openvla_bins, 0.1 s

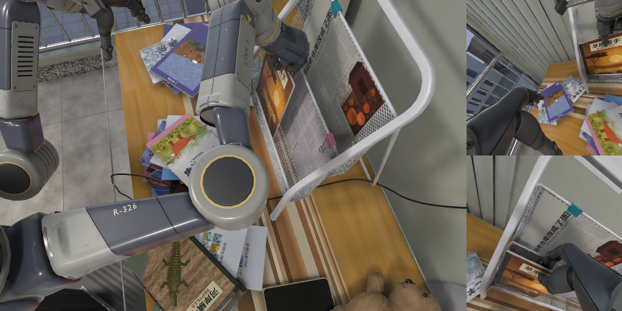R 103 -196 699, -6 34 94, 99 -9 9, 0, tips 15 42 123, 24 56 125, 7 59 123, -11 43 56, -22 42 51. L -219 -245 655, 3 42 91, -52 78 -34, 96, tips 15 12 123, 21 -106 124, 4 -106 125, -13 -107 122, -28 -104 102. Camera 851, -4 -42 -91

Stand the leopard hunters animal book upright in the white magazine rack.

128 128 128 128 128 128 13 128 127 128 128 129 128 128 129 128 128 128 128 128 128 128 128 128 128 128 128 128 255 128 128 128 128 128 128 128 128 128 128 128 128 128 128 128
